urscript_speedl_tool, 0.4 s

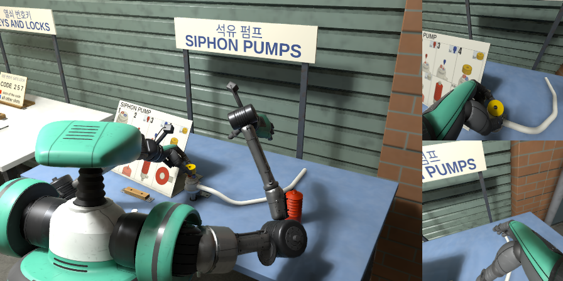R 94 528 1132, -32 71 63, 90 1 44, 96, tips 15 -12 123, 21 106 124, 4 106 125, -13 107 122, -28 104 102. L -102 660 1153, 65 76 1, 1 0 -100, 22, tips 16 -21 124, 16 -70 126, 6 -45 63, -10 -43 56, -22 -42 51. Base. Camera 786, -2 44 90, 100 4 0

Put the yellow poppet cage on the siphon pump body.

speedl(in_tool([0.000, 0.000, 0.000, 0.00, 0.00, 0.00]), a=5) # right
rq_move(0) # right
set_thumb([0.000, 0.000, 0.000]) # right
set_index([0.000, 0.000, 0.000]) # right
set_middle([0.000, 0.000, 0.000]) # right
set_ring([0.000, 0.000, 0.000]) # right
set_little([0.000, 0.000, 0.000]) # right
speedl(in_tool([-0.019, 0.000, 0.033, 0.00, 0.00, 0.00]), a=5) # left
rq_move(238) # left
set_thumb([0.000, 0.000, 0.000]) # left
set_index([0.000, 0.000, 0.000]) # left
set_middle([0.000, 0.000, 0.000]) # left
set_ring([0.000, 0.000, 0.000]) # left
set_little([0.000, 0.000, 0.000]) # left
set_base([0.000, 0.000, 0.000])
